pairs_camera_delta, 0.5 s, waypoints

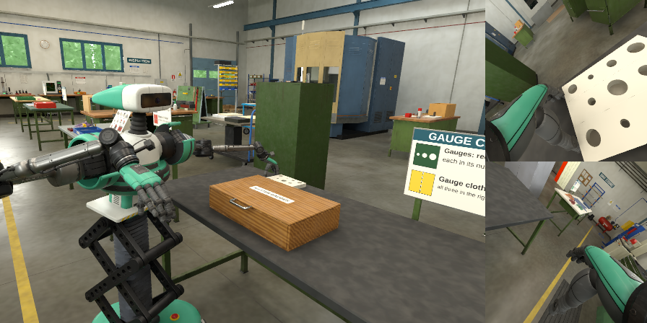R -224 133 780, 12 98 15, 82 -1 -57, 96, tips 15 -12 123, 21 106 124, 4 106 125, -13 107 121, -28 104 102. L 179 94 1892, -2 97 24, -77 14 -62, 96, tips 14 11 122, 20 -100 126, 4 -106 125, -12 -107 122, -28 -104 102. Base. Camera 573, 3 -97 -25

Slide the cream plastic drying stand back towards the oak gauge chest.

R: position x=+1 y=+1 z=-1 rotation rx=+0.5 ry=+0.5 rz=+0.5 thumb thumb_x=+0 thumb_y=+0 thumb_z=+0 index index_x=+0 index_y=+0 index_z=+1 middle middle_x=+0 middle_y=-1 middle_z=+0 ring ring_x=+0 ring_y=+0 ring_z=+0 little little_x=+0 little_y=+0 little_z=+0 | L: position x=+8 y=+1 z=-10 rotation rx=-0.2 ry=+0.4 rz=-0.1 grip=-2 thumb thumb_x=+2 thumb_y=-3 thumb_z=+0 index index_x=+3 index_y=+4 index_z=+1 middle middle_x=+0 middle_y=+0 middle_z=+0 ring ring_x=+0 ring_y=+1 ring_z=+0 little little_x=+0 little_y=+0 little_z=+0
